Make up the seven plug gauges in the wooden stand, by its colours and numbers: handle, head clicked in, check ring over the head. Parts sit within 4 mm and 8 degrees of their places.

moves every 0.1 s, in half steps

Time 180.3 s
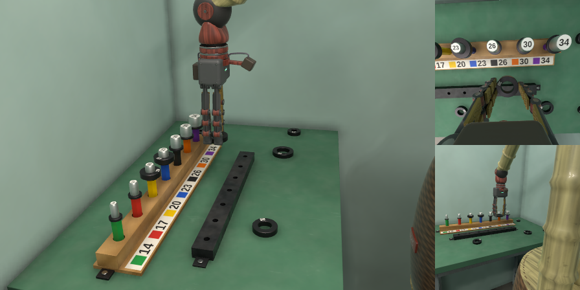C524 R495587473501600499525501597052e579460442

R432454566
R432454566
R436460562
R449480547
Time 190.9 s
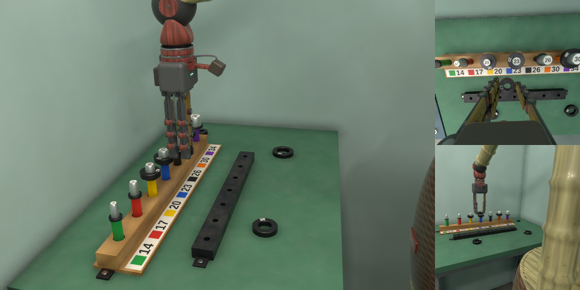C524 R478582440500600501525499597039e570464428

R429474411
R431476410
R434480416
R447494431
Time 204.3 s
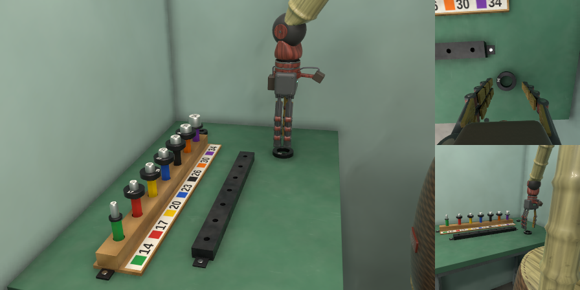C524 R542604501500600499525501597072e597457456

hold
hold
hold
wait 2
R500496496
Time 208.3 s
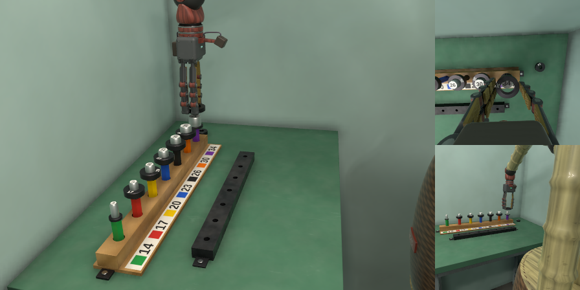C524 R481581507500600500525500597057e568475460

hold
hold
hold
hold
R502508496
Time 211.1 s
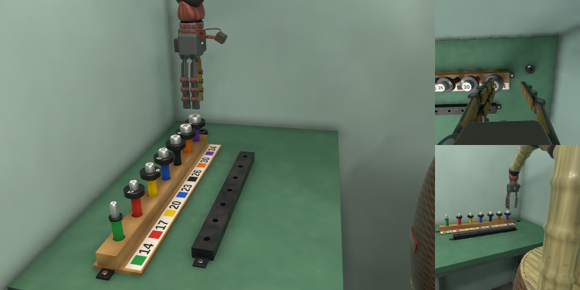C524 R482582520501600499525501597064e567480466

R509552589503500501500
R508556583
R509560573
R508560560
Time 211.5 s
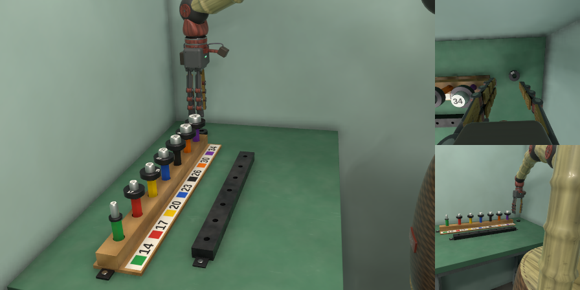C524 R483594537501600500525500597054e564493476

R506556538
R502548520
R503528505501500502500
R502510499
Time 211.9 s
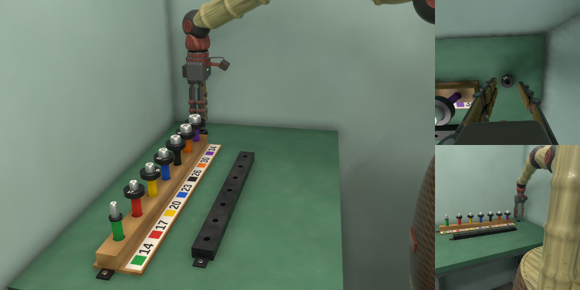C524 R483604541500600499525500597052e563501480

hold
hold
R501514497
R501532497502502499478
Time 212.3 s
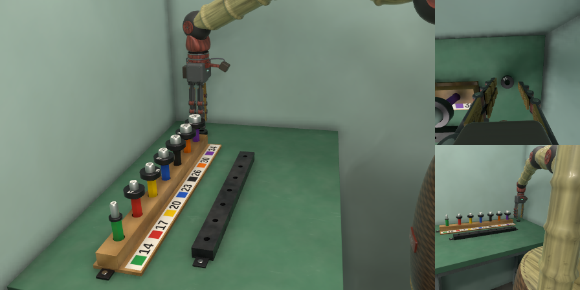C524 R483605541500600500525500597052e563501481

R502542496
R501534497
R503518498
R503502498
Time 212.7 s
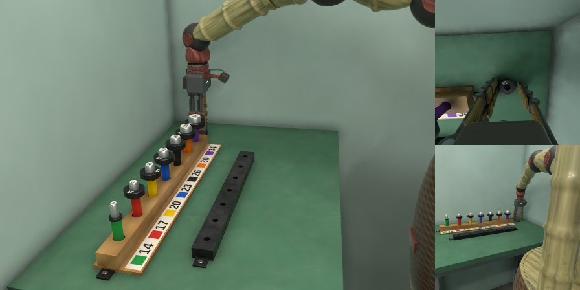C524 R483612541500600500526500597046e562505481

hold
hold
hold
hold
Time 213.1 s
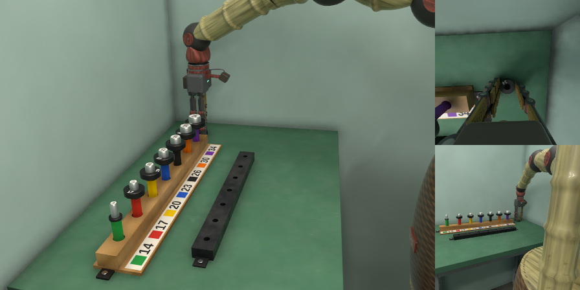C524 R483612541500600500526500597037e562505481

R502462495
R500428488
R495396475501500502500
R494396457
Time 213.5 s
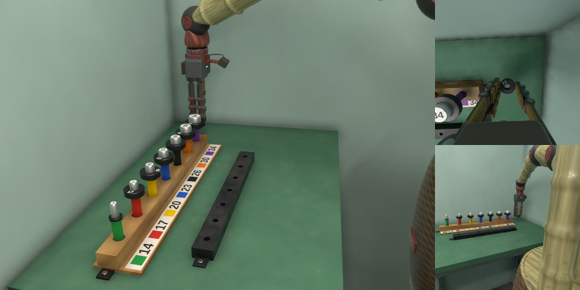C524 R482598538500600501526499597036e563497479

R489402440
R486416423
R482434407
R480448399
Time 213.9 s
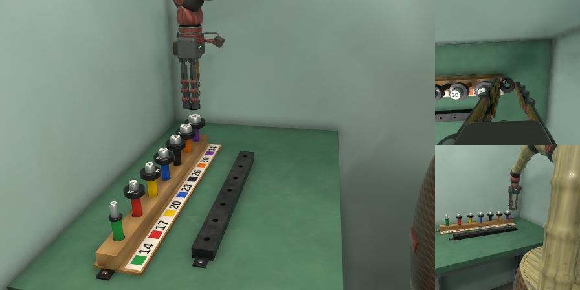C524 R479582522500600501526499597036e565484469

R478460393
R479470390
R478476388
R478478388
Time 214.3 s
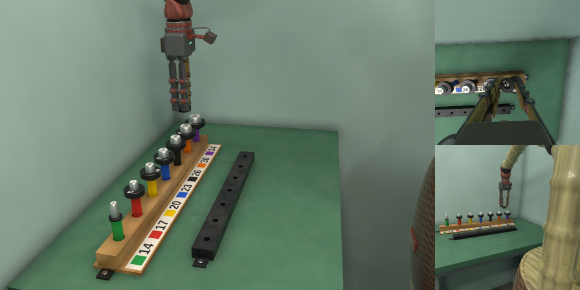C524 R474577499500600501526499597036e565476457

R480478387
R480478387
R478480388
R476480389
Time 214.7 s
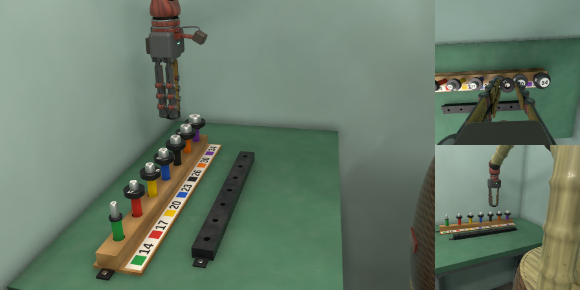C524 R469574476500600501526499597036e565472446

R479480390
R479478390
R479478390
R479480390
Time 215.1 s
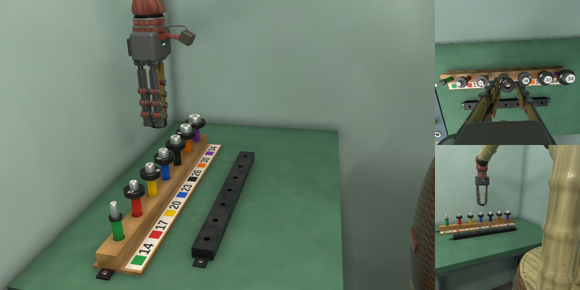C524 R465570453500600501526499597036e564470435

R480480392
R480478392
R478478393
R480480392
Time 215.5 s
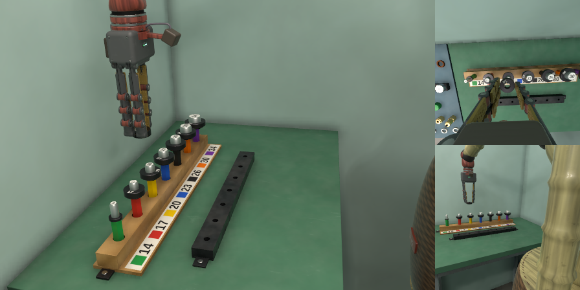C524 R460567430500600502526498597036e562470425

R480484392
R480484392497498502500
R479496394
R481512401
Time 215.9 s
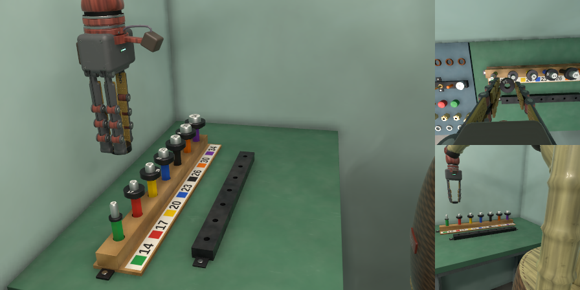C524 R455565408500600501525499597036e559473415

R485538417
R490556437
R497562467
R500554488
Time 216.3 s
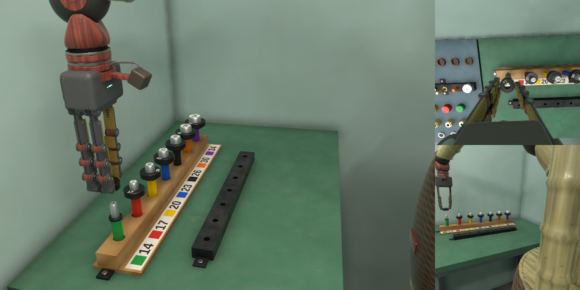C524 R452577396500600501525499597036e554479408

R503534501
R504514502
R503500501
hold
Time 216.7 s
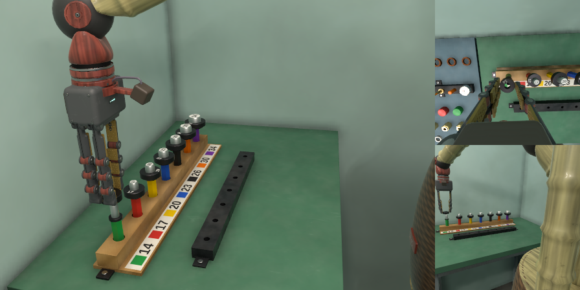C524 R453581396499600500525500597036e553481408

hold
hold
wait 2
R505494504
R506494506
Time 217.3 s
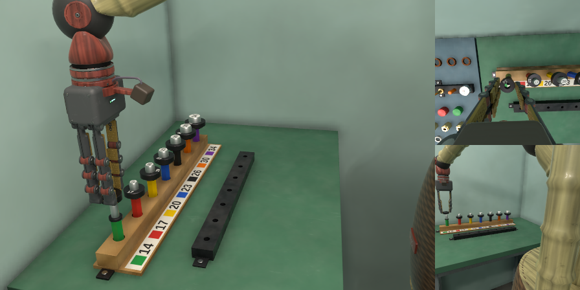C524 R453581397500600500525500597036e553481408

hold
hold
hold
R502506503499500498500
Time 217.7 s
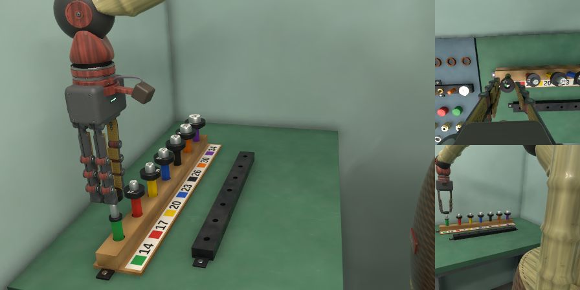C524 R453581397500600500525500597036e554481408

R502514503
R502522503
R503522501
R505528502
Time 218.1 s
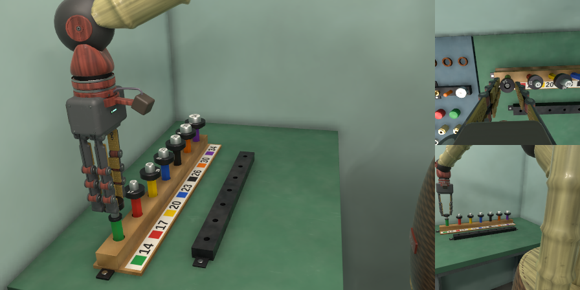C524 R453586397501600500525500597036e552483408

R504528502
R504518502
R503504501
Re485512497
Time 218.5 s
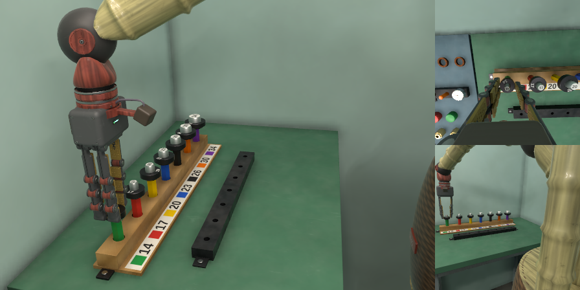C524 R453590397500600500525500597036e551484408

hold
hold
R503498501500500500510
R503498501500500500508
hold
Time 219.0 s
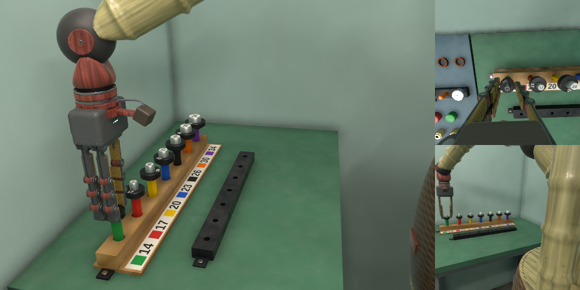C524 R453590397501600500525500597036e551484408

hold
R504496502
hold
hold
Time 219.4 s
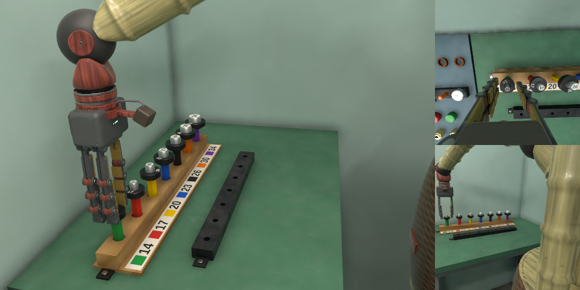C524 R453590397501600500525500597045e551484408

hold
hold
R503466501
R509436500500500500540
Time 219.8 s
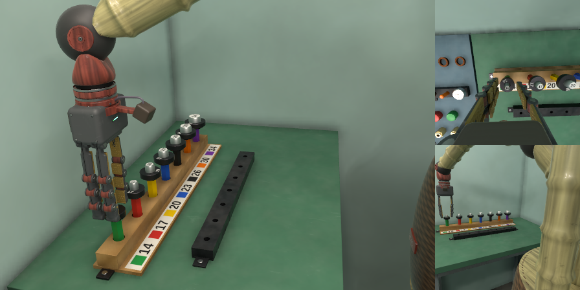C524 R453587397501600500525500597045e551484408

R528414493500500500540
R555422487500500500540
R575436483500500500540
R589452479500500500540
